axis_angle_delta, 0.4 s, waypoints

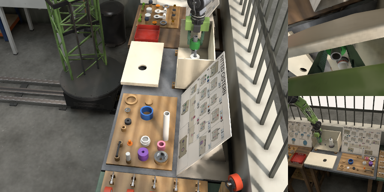R 798 246 899, 0 0 -100, 68 73 0, 51. Base. Camera 1702 -682 1819, -58 39 -71, 58 82 -2

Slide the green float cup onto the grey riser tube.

position: 0.0 0.0 -1.1; rotation: 0.22 -0.97 -0.13 0.1; gripper: 4.1
base: 0.0 0.0 0.0
